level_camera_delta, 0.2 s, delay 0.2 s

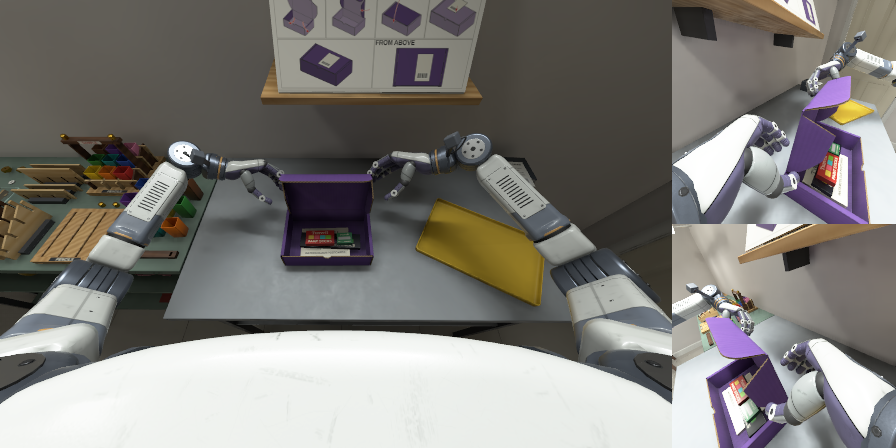R 116 449 406, -64 66 -40, -55 -3 83, 61, tips 15 9 124, 21 85 126, 4 85 125, -13 86 121, -27 88 109. L -168 481 410, 60 69 -40, -67 15 -73, 41, tips 15 -19 124, 21 -75 126, 4 -74 125, -12 -74 121, -28 -77 109. Base. Head 0 57. Camera 1427, 0 84 54, 100 0 0

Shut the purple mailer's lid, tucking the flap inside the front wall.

R502447519509509487501t500500500i500500500m500500500r500500500 L501523517526522501500t500500500i500500500m500500500r500500500l500500500 B500500500
